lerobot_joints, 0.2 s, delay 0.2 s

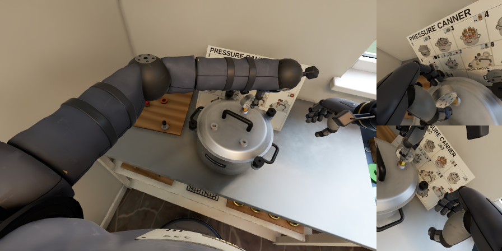R joints 14 42 0 123 47 -90 9, 482 -301 277, 0 0 -100, 96 27 0, 34, tips 16 22 124, 21 71 125, 4 72 125, -13 72 121, -28 74 109. L joints 79 -9 -91 66 43 -93 99, 586 -111 249, 0 0 -100, -92 -40 0, 52, tips 16 -13 124, 24 -80 125, 6 -80 125, -10 -40 66, -22 -39 59. Torso joints 891. Base. Head 12 57. Camera 119 14 729, 54 11 -84, 20 -98 0
{"right_j1.pos": 14.2, "right_j2.pos": 41.8, "right_j3.pos": -0.5, "right_j4.pos": 122.9, "right_j5.pos": 46.6, "right_j6.pos": -90.0, "right_j7.pos": 9.3, "right_grip.pos": 36, "right_thumb_x.pos": 15.5, "right_thumb_y.pos": 22.3, "right_thumb_z.pos": 123.9, "right_index_x.pos": 21.4, "right_index_y.pos": 71.4, "right_index_z.pos": 125.3, "right_middle_x.pos": 4.1, "right_middle_y.pos": 71.6, "right_middle_z.pos": 125.3, "right_ring_x.pos": -12.6, "right_ring_y.pos": 71.9, "right_ring_z.pos": 121.3, "right_little_x.pos": -27.7, "right_little_y.pos": 73.8, "right_little_z.pos": 109.3, "left_j1.pos": 78.6, "left_j2.pos": -8.8, "left_j3.pos": -90.8, "left_j4.pos": 66.1, "left_j5.pos": 42.7, "left_j6.pos": -92.5, "left_j7.pos": 99.3, "left_grip.pos": 54, "left_thumb_x.pos": 15.6, "left_thumb_y.pos": -13.2, "left_thumb_z.pos": 124.5, "left_index_x.pos": 23.8, "left_index_y.pos": -80.1, "left_index_z.pos": 125.2, "left_middle_x.pos": 5.9, "left_middle_y.pos": -80.0, "left_middle_z.pos": 125.4, "left_ring_x.pos": -9.8, "left_ring_y.pos": -40.3, "left_ring_z.pos": 65.7, "left_little_x.pos": -21.6, "left_little_y.pos": -39.1, "left_little_z.pos": 59.2, "t1.pos": 890.8, "forward.pos": 0.0, "left.pos": 0.0, "turn_left.pos": 0.0, "pan.pos": 11.5, "tilt.pos": 56.8}

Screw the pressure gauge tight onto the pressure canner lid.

{"right_j1.pos": 14.2, "right_j2.pos": 41.8, "right_j3.pos": -0.5, "right_j4.pos": 122.8, "right_j5.pos": 46.6, "right_j6.pos": -90.0, "right_j7.pos": 9.2, "right_grip.pos": 36, "right_thumb_x.pos": 15.5, "right_thumb_y.pos": 22.4, "right_thumb_z.pos": 123.9, "right_index_x.pos": 21.5, "right_index_y.pos": 72.1, "right_index_z.pos": 124.9, "right_middle_x.pos": 4.1, "right_middle_y.pos": 71.5, "right_middle_z.pos": 125.3, "right_ring_x.pos": -12.6, "right_ring_y.pos": 71.9, "right_ring_z.pos": 121.3, "right_little_x.pos": -27.7, "right_little_y.pos": 73.5, "right_little_z.pos": 108.8, "left_j1.pos": 78.9, "left_j2.pos": -9.8, "left_j3.pos": -90.5, "left_j4.pos": 63.3, "left_j5.pos": 42.8, "left_j6.pos": -91.0, "left_j7.pos": 97.2, "left_grip.pos": 54, "left_thumb_x.pos": 15.4, "left_thumb_y.pos": -13.3, "left_thumb_z.pos": 124.5, "left_index_x.pos": 23.8, "left_index_y.pos": -80.7, "left_index_z.pos": 125.2, "left_middle_x.pos": 5.5, "left_middle_y.pos": -79.9, "left_middle_z.pos": 125.4, "left_ring_x.pos": -9.9, "left_ring_y.pos": -40.3, "left_ring_z.pos": 65.9, "left_little_x.pos": -21.2, "left_little_y.pos": -39.1, "left_little_z.pos": 58.5, "t1.pos": 890.8, "forward.pos": 0.0, "left.pos": 0.0, "turn_left.pos": 0.0, "pan.pos": 11.5, "tilt.pos": 56.8}
